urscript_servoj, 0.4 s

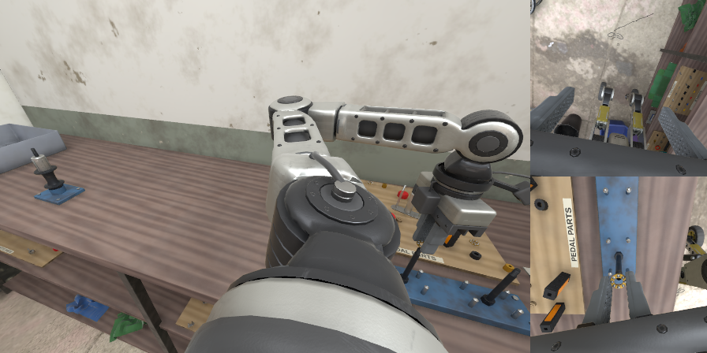R joints 97 71 76 128 84 94 -29, -150 -435 141, 0 0 -100, -17 99 0, 19. L joints 137 21 -114 75 -48 98 -132, 452 108 357, 0 0 -100, 0 -100 0, 110. Torso joints 409. Base. Head -74 32. Camera 64 -87 455, 23 -82 -52, -96 -27 0
servoj([1.6921, 1.2378, 1.3345, 2.2278, 1.4644, 1.6411, -0.5034]) # right
rq_move(210) # right
servoj([2.3840, 0.3582, -1.9858, 1.3112, -0.8300, 1.7024, -2.3002]) # left
rq_move(0) # left
set_torso([0.409])
set_base([0.000, 0.000, 0.0000])
set_head([-1.2990, 0.5499])

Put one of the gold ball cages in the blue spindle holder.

servoj([1.7117, 1.2304, 1.3747, 2.2372, 1.4950, 1.5884, -0.5018]) # right
rq_move(233) # right
set_base([0.000, 0.000, 0.0002])
set_head([-1.2972, 0.5499])
